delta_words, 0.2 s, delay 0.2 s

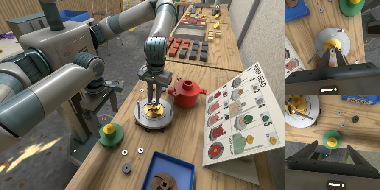R -159 468 364, 0 100 0, -37 0 -93, 128. L 42 465 477, 0 100 0, -87 0 49, 24. Base. Camera 586, -2 67 75, 100 2 0

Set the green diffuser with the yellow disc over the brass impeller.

R down 9 tipaway 0 L left 1 close 24 B500500500
